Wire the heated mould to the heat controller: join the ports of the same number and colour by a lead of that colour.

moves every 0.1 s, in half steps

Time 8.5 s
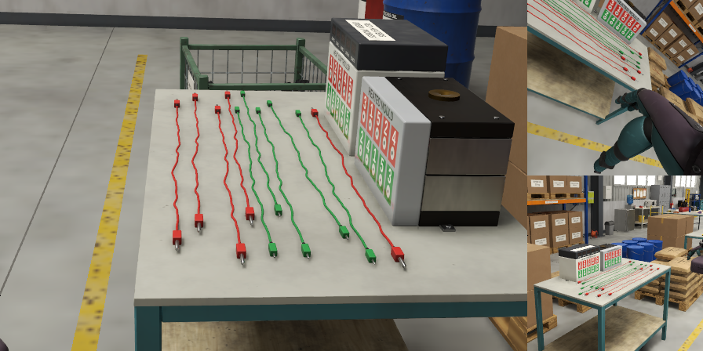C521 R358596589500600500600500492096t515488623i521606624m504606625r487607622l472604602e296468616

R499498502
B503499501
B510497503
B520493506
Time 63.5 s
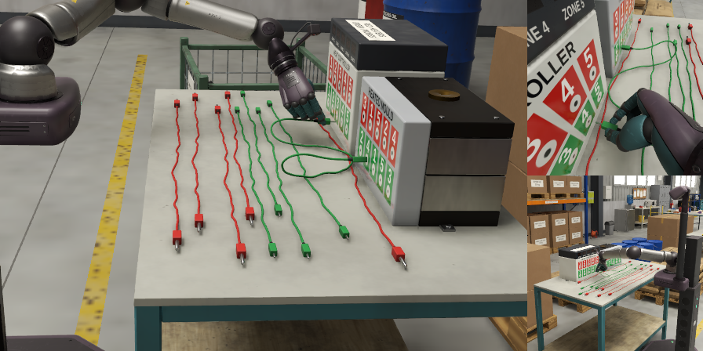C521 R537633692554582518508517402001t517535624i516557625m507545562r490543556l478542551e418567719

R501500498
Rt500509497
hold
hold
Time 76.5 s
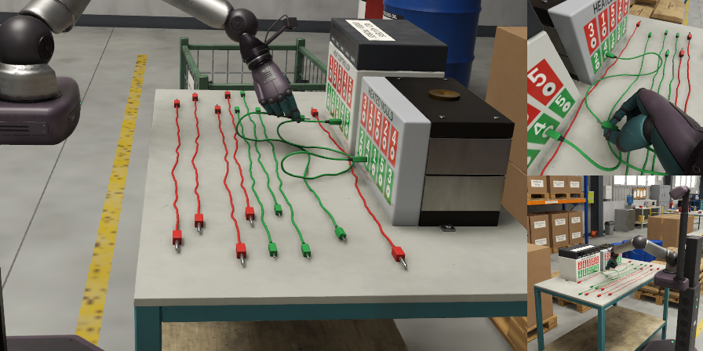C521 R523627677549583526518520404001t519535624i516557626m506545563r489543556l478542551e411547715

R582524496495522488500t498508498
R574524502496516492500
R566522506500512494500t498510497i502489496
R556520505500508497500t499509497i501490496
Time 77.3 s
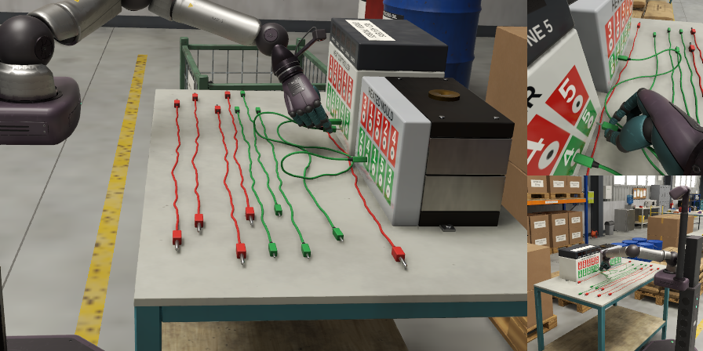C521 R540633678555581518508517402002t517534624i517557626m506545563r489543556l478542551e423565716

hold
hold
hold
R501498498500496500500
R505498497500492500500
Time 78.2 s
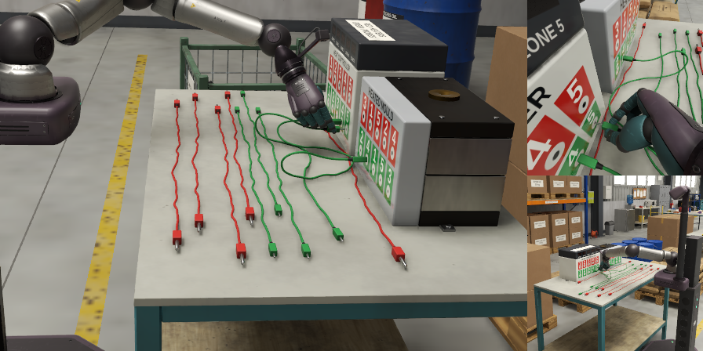C521 R542633678554582520511517402001t517535624i517557626m506545563r489543556l478542551e425565715

R513498500
R512498502
hold
R506498500t501510497i501489496
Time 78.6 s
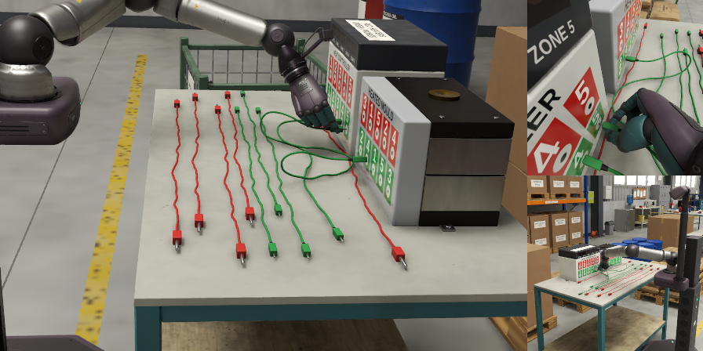C521 R544633678554582520511517402001t516535624i517557626m506545563r489543556l478542551e427566714

Rt501512496i501487495
R501498498t502514496i502485495
Rt502516495i503483494
Rt502518494i503481493
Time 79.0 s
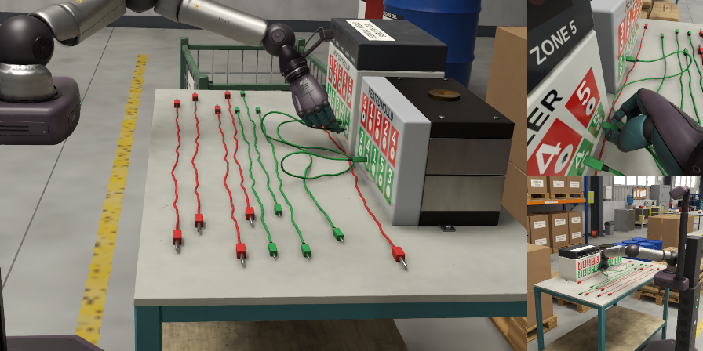C521 R544633678554582520511517402001t517535624i516557626m506545563r489543556l478542551e427566714

R504498501t503527488i506472486r500500501l500500501
R513496506t504534483i507466480
R522496508
R529496509t504534483i507465480r500500499l501500500
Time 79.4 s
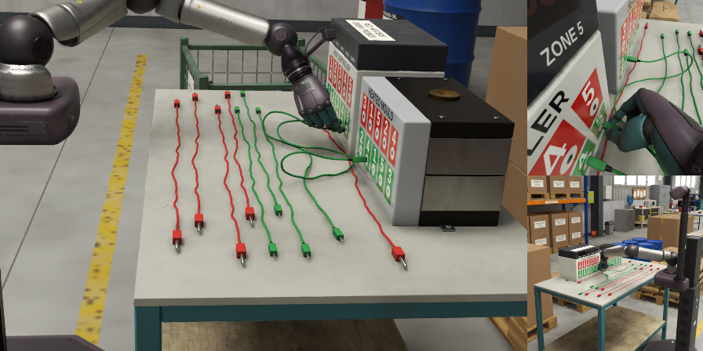C521 R546633679554582520511517402000t516536624i516557626m506545563r490543557l478542551e428567714

R528496508501498498500i508465480r500500499
R520498507
R513498503
R503500500
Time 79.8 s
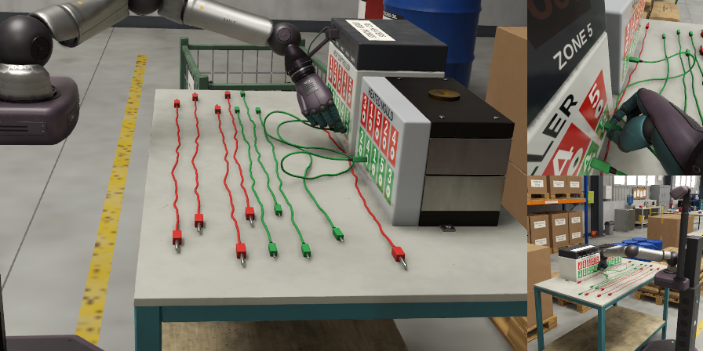C521 R547633679554582520511517402000t514537623i516557626m506545563r490543556l478542551e430567713

R500500497t506533483
R500500497
hold
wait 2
Rt502518493i503481492
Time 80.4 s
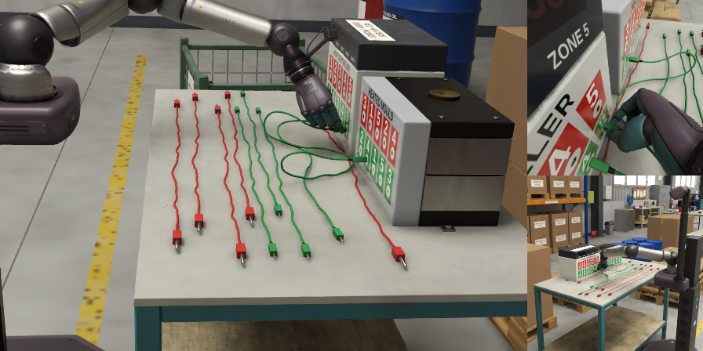C521 R547633679554582521512517402000t514536624i516557626m506545563r490543556l478542551e429566713

Rt499500500i500499500
Rt500498500i500502500
Rt500496500i499504500
Rt501492500i499509499m500500502r500499502l500499501
Rt501491500i499509499m500501504r501497503l500500503
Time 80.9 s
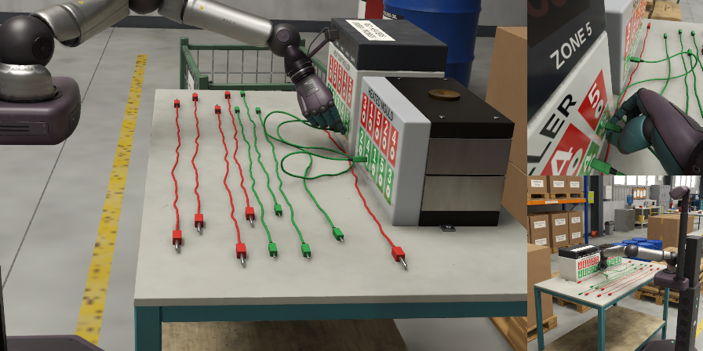C521 R547633679554582521512517402006t514532624i515561626m506545563r490543556l478542551e429567713

Rt501495500i500506499m500499505r500498506l500499503
Rt501499500i500501500m500498507r500499504l501498506
Rm500499506r500500503
Rm500501504r500500502l500500503
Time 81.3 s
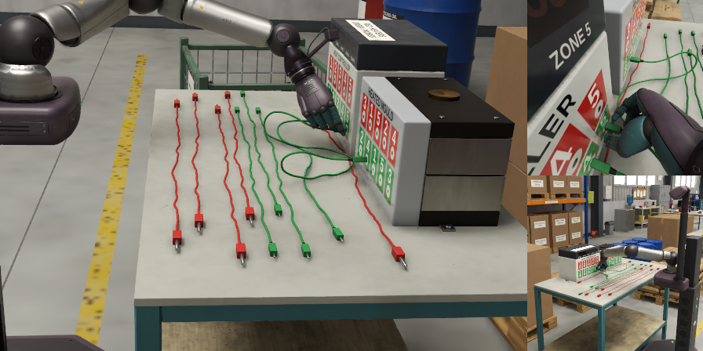C521 R547633679554581521512517402013t515527624i515567625m506543570r490541562l479540557e429567713

R488490495m500500502r500500502l500500502e492500506
R471476491m500500502r500500502
R449454489497498500500r500500502
R432436485495494503500m500500502r500500502
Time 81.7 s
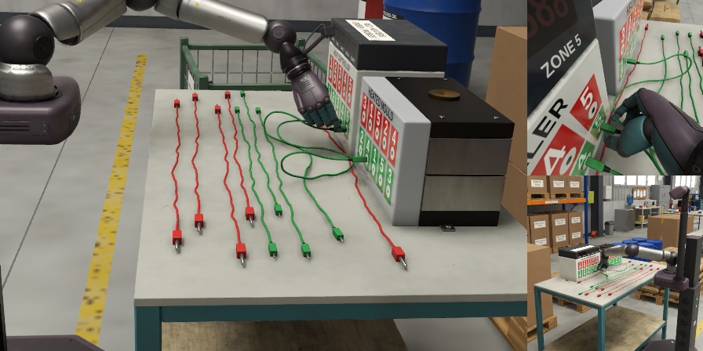C521 R544630678554581521512517402013t515527624i515566625m506544573r490540564l478540559e426564714

R422422481489488507500r500500502l501500501
R417412477483482511500
R426416467479476516500
R442432451475472521500
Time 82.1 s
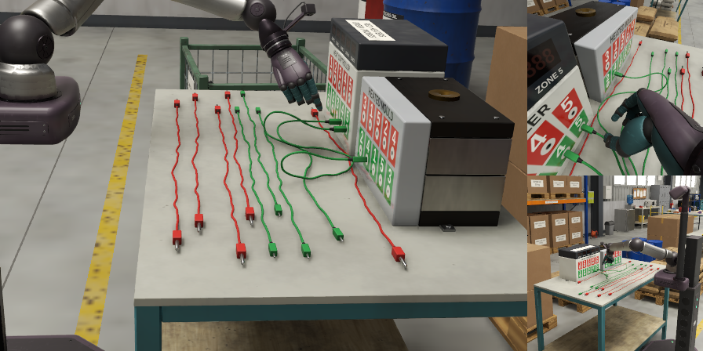C521 R531616675548586518520509403013t515527624i515566625m506544574r490540566l479539560e415551716

R463452432474470522500
R482470419472468524500
R494484411474468525500
R503494406475468526500
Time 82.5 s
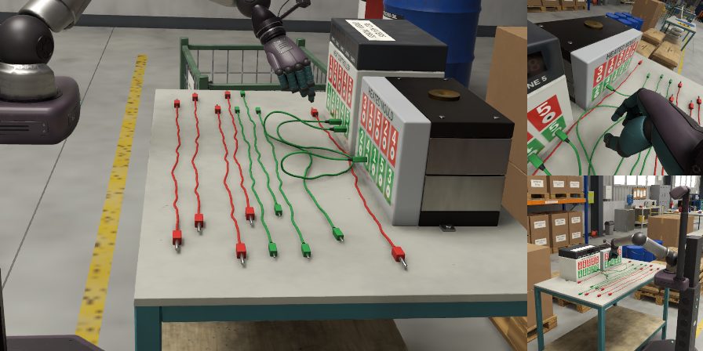C521 R526611662533594512537498407013t515527624i515566625m506544574r490540566l479539560e415541710

R508500403475468526500
R511502400477468525500e553476443
R512504398477466525500
R512506398478466523500
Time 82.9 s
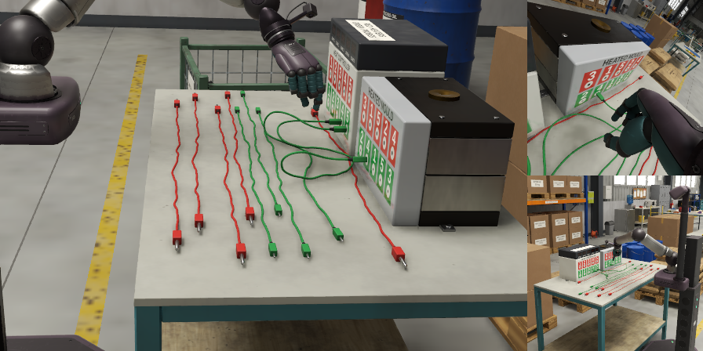C521 R527611646517598503554493416013t515527624i515566625m506544574r490540566l479539560e423536700

R512506395478464523500
R511506394479464522500
R510506391478464520500
R512506390477462518500
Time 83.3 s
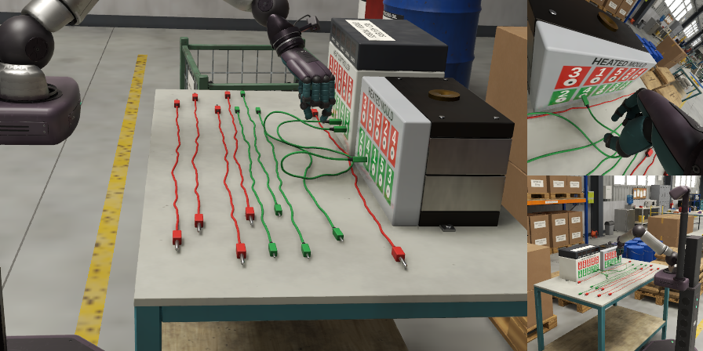C521 R529613628505600493571491430013t515527624i515566625m506544574r490540566l479539560e432532688

R513506388477462515500
R511506387477460515500
R510508386477462512500
R509508387474460509500
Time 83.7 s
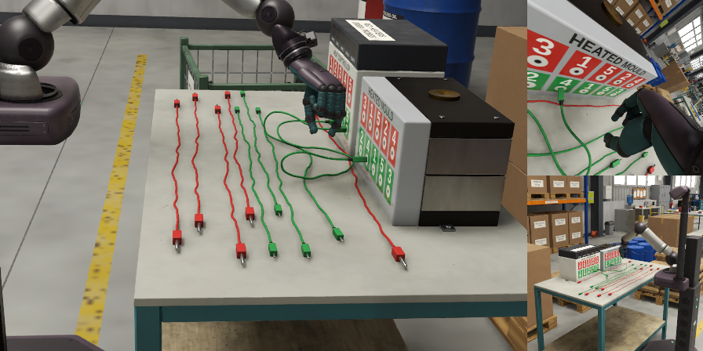C521 R531614609499598480586490449013t515527624i515566625m506544574r490540566l479539560e438528672

R509508387474462507500
R509508390472462505500
R509508390472462505500
R507508391469462506500
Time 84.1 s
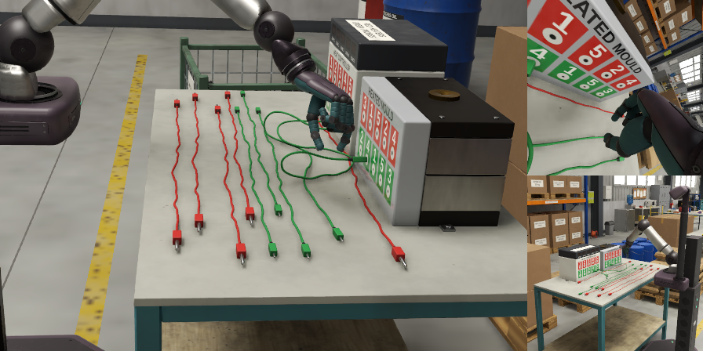C521 R534616591501593464595488471013t515527624i515566625m506544574r490540566l479539560e441525655

R507508391469464506500
R506512396469464506500
R505520400470466508500
R506530409468466510500
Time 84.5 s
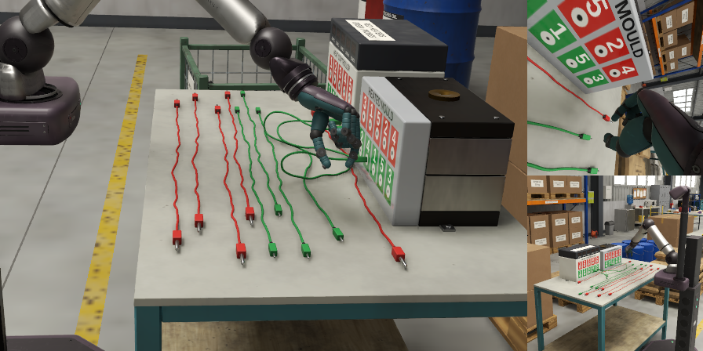C521 R536617572507586449599489494013t515527624i515566625m506544574r490540566l479539560e442526637

R503548424470466511500
R502570447473468511500
R500582469475472511500
R499580486481478510500
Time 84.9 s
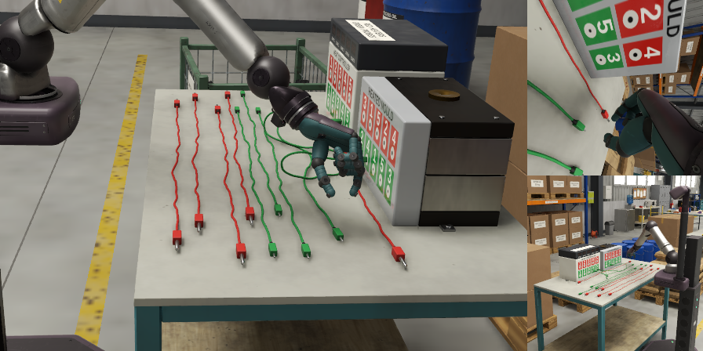C521 R537627561512577437599496513013t515527624i515566625m506544574r490540566l479539560e445531624

R498560496486484507500
R497536500
hold
hold
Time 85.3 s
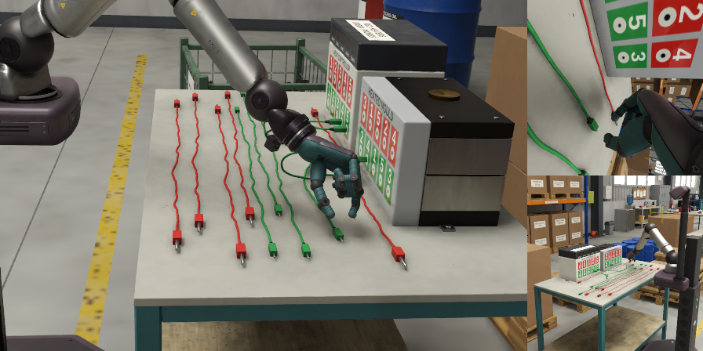C521 R537635561514573433598500520013t515527624i515566625m506544574r490540566l479539560e447536622

hold
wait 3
R497498503
hold
hold
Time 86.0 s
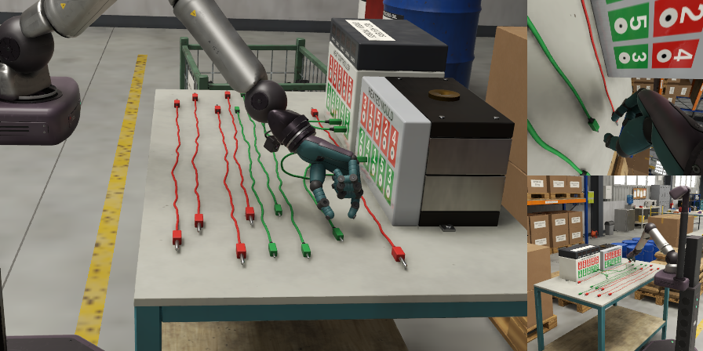C521 R537635561514573434598500520013t515527624i515566625m506544574r490540566l479539560e448536622

hold
R497518503
R495538506498502499500
R495550506
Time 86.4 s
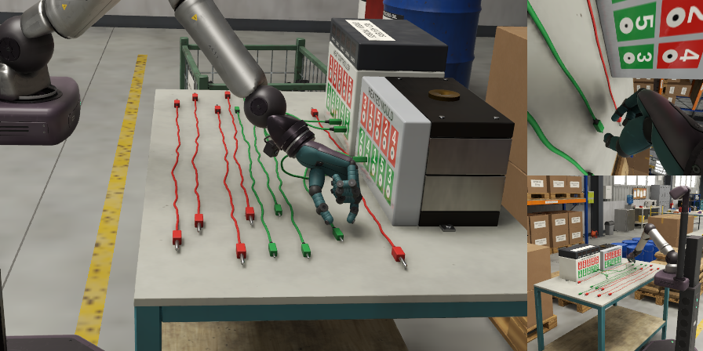C521 R537639561514573433598500520013t515527624i515566625m506544574r490540566l479539560e449537623

R496546505
R497530500
hold
hold
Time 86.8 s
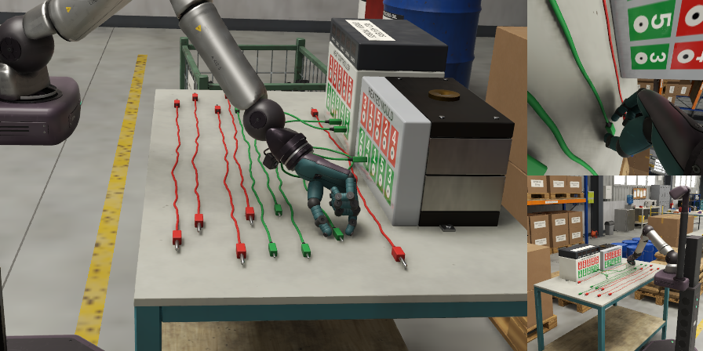C521 R536644562514573433598500520013t515527624i515566625m506544574r490540566l479539560e452541624

Ri500498499
Rt501504500i501494499m500500499r500500499l500500499
Rt501505499m500500497r500500497l500500497
Rt501508498i501492498
Rt501510497i501491497m500500497r500500497
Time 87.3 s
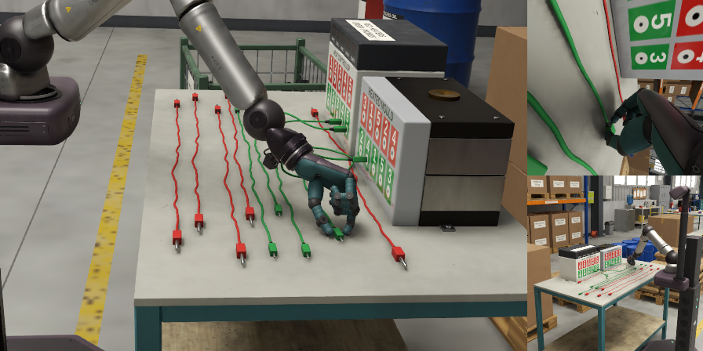C521 R536644562514573433598500520006t515532623i516561624m507544572r490540564l479540557e452541624

Rt501509498i501491497m500500497r500500497l501500498
Rt501504499i501496499m500500497l501501498
Rt500502500i500497500m500500497r500500497l501501498
Rt500503500m500500497r500500497l500500498
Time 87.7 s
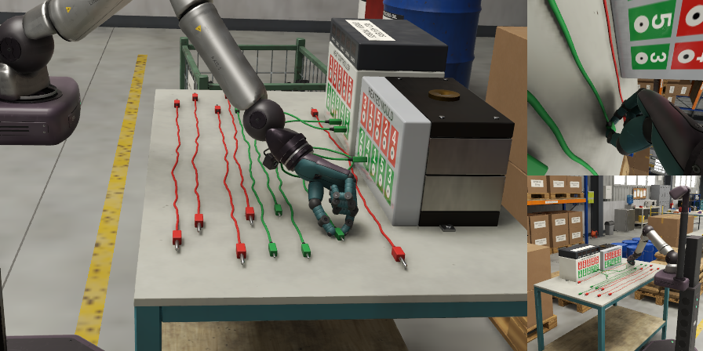C521 R536644562514573433598500520002t515534623i516558624m507544568r490540561l479540555e452541624

Rm500500497l500500498
Rt501506499i501495499m500500497r500501497l500500498
R497496500t501509497i501492497m500500497l500500498
R495476503499496502500t502511497i502490497l500501498
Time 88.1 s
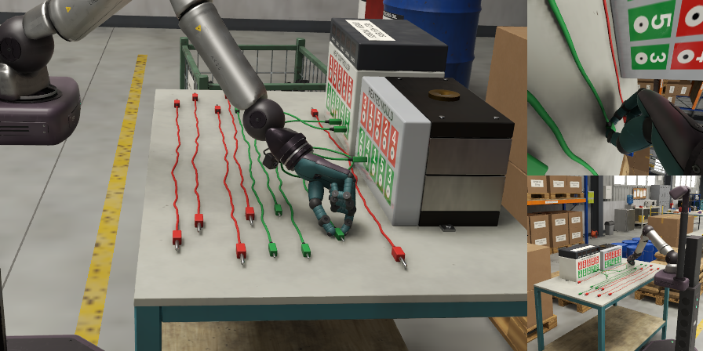C521 R536644562513573433598500520001t515535623i516557624m507544564r490541557l479540552e452541624

R489454509497488503500t501508497i501492497m500501498r499501499
R479440522495476503500t501504499i501496499r499501499
R467444533492466509500l500501499
R464454537490458512500r500501499
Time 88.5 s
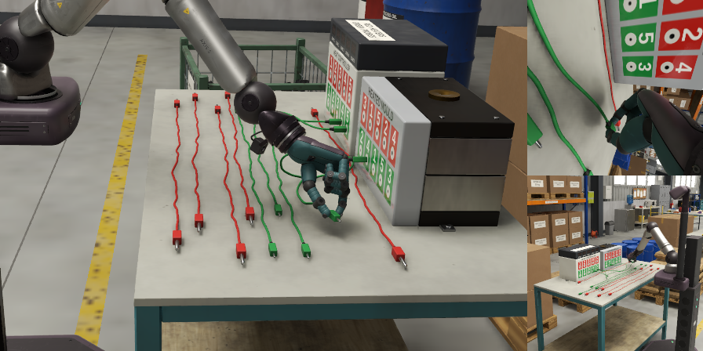C521 R533635565520571433594504533002t515534623i516558624m507545563r490542556l478542551e445533620

R462460539487456518500t501507498i501493498
R465464539486456520500t501510497i501491497
R466464537485458524500t501511496i501489496r500501500
R469468537487460525500t501513495i502488495
